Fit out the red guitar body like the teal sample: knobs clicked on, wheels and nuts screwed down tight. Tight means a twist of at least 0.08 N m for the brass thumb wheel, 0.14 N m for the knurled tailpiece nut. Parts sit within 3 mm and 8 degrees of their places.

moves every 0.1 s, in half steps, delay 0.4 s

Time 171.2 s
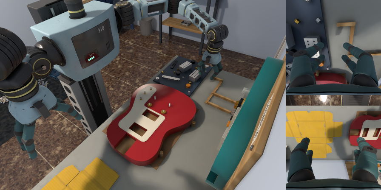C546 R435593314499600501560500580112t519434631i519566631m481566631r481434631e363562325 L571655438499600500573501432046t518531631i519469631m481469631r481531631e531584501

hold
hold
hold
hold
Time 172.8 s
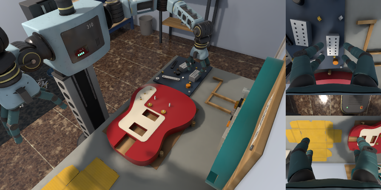C546 R424592322500600500560500580112t519434631i519566631m481566631r481434631e352562334 L560654446500600500573500432046t518531631i519469631m481469631r481531631e520584509

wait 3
L498506501t500503500i500497500m500497500r500503500
L496516502
L497526503t500502500
L495534504
L497534503
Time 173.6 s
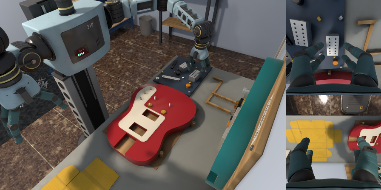C546 R424592322500600500560500580112t519434631i519566631m481566631r481434631e352562334 L560654446500600500573500432047t518532631i519469631m481469631r481531631e520584509

L496530502
L498518501
hold
hold
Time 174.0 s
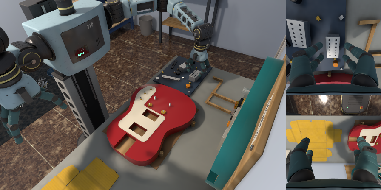C546 R424592322500600500560500580112t519434631i519566631m481566631r481434631e352562334 L560658446500600500574500432051t518534631i519467631m481466631r481533631e520585509

hold
hold
Lt500495500i500505500m500505500r500495500
hold
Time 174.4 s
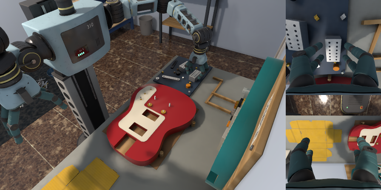C546 R424592322500600500560500580112t519434631i519566631m481566631r481434631e352562334 L560662446500600500574500432051t518534631i519466631m481466631r481534631e520587509

Lt500495500i500505500m500505500r500495500
Lt500495500i500505500m500505500r500495500
Lt500495500i500505500m500505500r500495500
Lt500495500i500505500m500505500r500495500
Lt500495500i500505500m500505500r500495500
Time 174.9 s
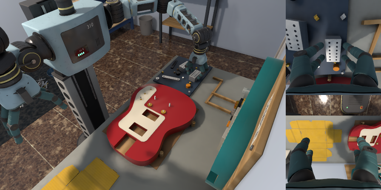C546 R424592322500600500560500580112t519434631i519566631m481566631r481434631e352562334 L560662446500600500573500432043t518529631i519470631m481470631r481530631e520587509

Lt500496499i500506498m500506498r500494498
Lt500489496i500519494m500518494r500482494
Lt500481493i500530488m500530488r500471488
L498494501t500479492i500533486m500532486r500468486
L498484501
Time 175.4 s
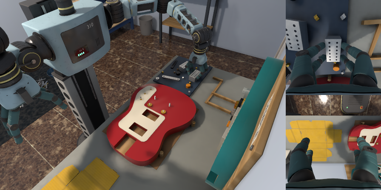C546 R424592322500600500560500580112t519434631i519566631m481566631r481434631e352562334 L560662446500600500573500432034t518524631i519474631m481475631r481525631e520587509

L491468495500502500500
L480452482500508500500
L458444457502522499500
L430444425500536500500
L405452396500550500500
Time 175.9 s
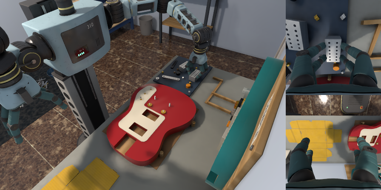C546 R424592322500600500560500580112t519434631i519566631m481566631r481434631e352562334 L560660446500600499573500432032t518523630i519475631m481476631r481524631e520586509

L388460377500558500500e521478424
L381468370500564500500
L378476369500564500500
L376480369501566502500
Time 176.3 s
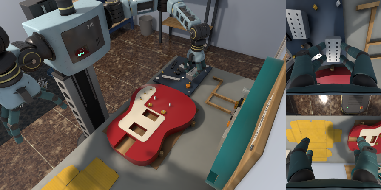C546 R424592322500600500560500580112t519434631i519566631m481566631r481434631e352562334 L553653438500600500564500424032t518523630i519475631m481476631r481524631e520584508

L376484369499566503500
L378488367499566503500
L378490367498566501500
L379494366498566501500
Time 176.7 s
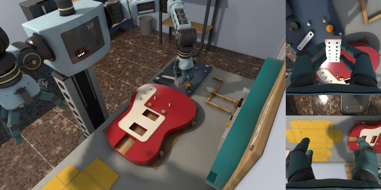C546 R424592322500600500560500580112t519434631i519566631m481566631r481434631e352562334 L535648418501600500535500406032t518523630i519475631m481476631r481524631e523581495

L380496368498566501500
L382500367498566501500e447506355
L382502367498566501500e430506358
L389506373496562502500
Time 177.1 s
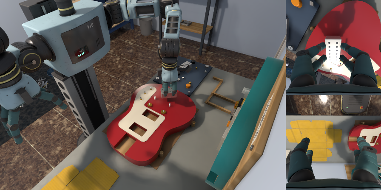C546 R424592322500600500560500580112t519434631i519566631m481566631r481434631e352562334 L513646394500600501495501400032t518523630i519475631m481476631r481524631e523581469

L397514382496558502500
L416516403496548502500
L438522428498536501500
L462520455497522499500
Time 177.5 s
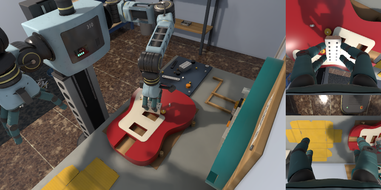C546 R424593322500600500560500580112t519434631i519566631m481566631r481434631e352562334 L495647373500600501460501408032t518523630i519475631m481476631r481524631e513582446

L481514480497512499500
L493506494
hold
hold
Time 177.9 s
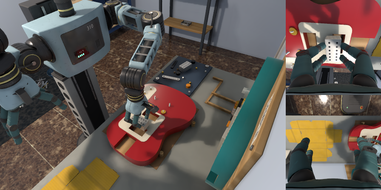C546 R424592322500600500560500580112t519434631i519566631m481566631r481434631e352562334 L483650359500600501440501420032t518523630i519475631m481476631r481524631e501585433

hold
hold
hold
hold
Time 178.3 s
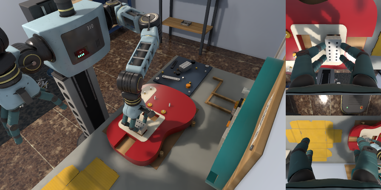C546 R424592322500600500560500580112t519434631i519566631m481566631r481434631e352562334 L483651358500600500438500421032t518523630i519475631m481476631r481524631e501586432

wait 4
L501500502500498500500
L501502502
L499504503
L499506503
L499508503
L499508503
L499508503
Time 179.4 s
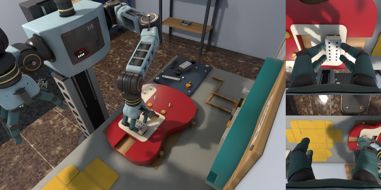C546 R424592322500600500560500580112t519434631i519566631m481566631r481434631e352562334 L483651358500600500439500421032t518523630i519475631m481476631r481524631e500586432

L500506504
hold
hold
hold
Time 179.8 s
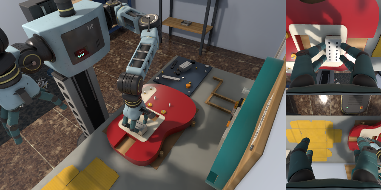C546 R424592322500600500560500580112t519434631i519566631m481566631r481434631e352562334 L483653358500600500439500421032t518523630i519475631m481476631r481524631e500587431

L499508503
L499516503
L499520503
L499518503
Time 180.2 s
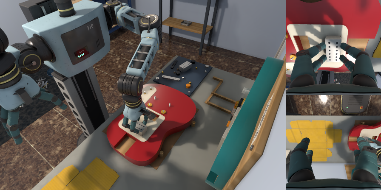C546 R424592322500600500560500580112t519434631i519566631m481566631r481434631e352562334 L483654358500600500439500421032t518523630i519475631m481476631r481524631e500587432

L499512503
hold
hold
hold
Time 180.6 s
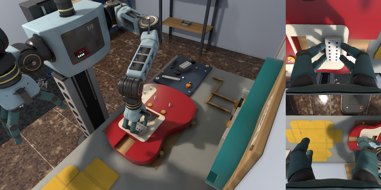C546 R424592322500600500560500580112t519434631i519566631m481566631r481434631e352562334 L483656358500600500439500421032t518523630i519475631m481476631r481524631e500588431

hold
L502500504t500490498i500517495m500517495r500484495
Lt500499500i500499500m500499500r500499500
Lt500502500i500498500m500498500r500502500
Lt500504500i500496500m500496500r500504500
Lt500507500i500494500m500494500r500507500
Lt500507500i500494500m500494500r500508500
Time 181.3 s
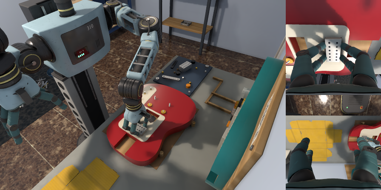C546 R424592322500600500560500580112t519434631i519566631m481566631r481434631e352562334 L483657358500600500439500421033t518524631i519475631m481475631r481524631e500589431

Lt500504500i500494500m500496500r500507500
Li500495500r500506500
L499494503
L499484503i500499500r500502500
